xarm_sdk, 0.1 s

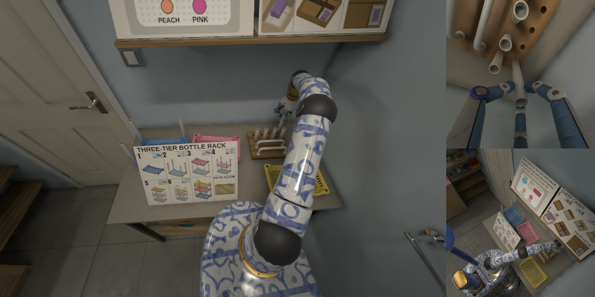R 649 -300 163, 18 -9 -98, 98 -8 18, 17, tips 0 -19 146, 13 8 146, -13 7 147. Base. Camera 13 140 787, 59 -9 -80, -15 -99 0
arm.set_servo_cartesian([649.1, -300.3, 163.0, 169.4, 4.1, 84.5])
arm.set_gripper_position(100)
arm.move_thumb(0.0, -19.1, 146.5)
arm.move_index(12.9, 7.8, 146.3)
arm.move_middle(-13.0, 7.3, 146.6)
base.move(0.0, 0.0, 0.0)

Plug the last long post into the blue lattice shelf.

arm.set_servo_cartesian([648.7, -300.2, 163.8, 169.4, 4.1, 84.5])
arm.set_gripper_position(4)
arm.move_thumb(0.0, -7.6, 142.7)
arm.move_index(1.3, 0.8, 140.6)
arm.move_middle(-4.9, 3.0, 141.5)
base.move(-0.1, -0.1, 0.0)
